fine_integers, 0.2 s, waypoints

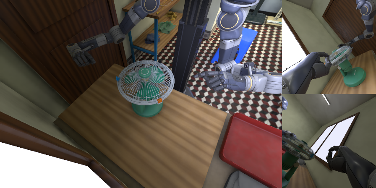R 546 -266 236, 27 85 -45, 14 43 89, 0, tips 33 78 95, 29 110 121, 5 41 64, -10 38 59, -22 37 54. L 366 238 221, 36 -66 -66, -31 58 -75, 0, tips 32 -78 94, 29 -110 121, 5 -40 64, -10 -37 59, -22 -38 55. Base. Camera 788 240 686, -44 -38 -82, -56 82 -8
54561,-26595,23632,3907,25131,15482,0,3305,7767,9486,2883,11023,12137,540,4052,6390,-1031,3784,5892,-2203,3737,5442,36552,23776,22115,-6599,26060,-11774,0,3234,-7825,9440,2901,-11004,12143,547,-4017,6414,-967,-3737,5884,-2223,-3776,5461,0,0,0

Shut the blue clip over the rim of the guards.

54433,-27124,23966,3902,25144,15496,0,3304,7760,9483,2908,11060,12095,541,4054,6381,-1038,3796,5872,-2161,3745,5503,34390,24748,22988,-6614,26050,-11794,0,3225,-7838,9424,2902,-11022,12136,544,-4019,6405,-965,-3740,5930,-2210,-3780,5452,1,-1,-1
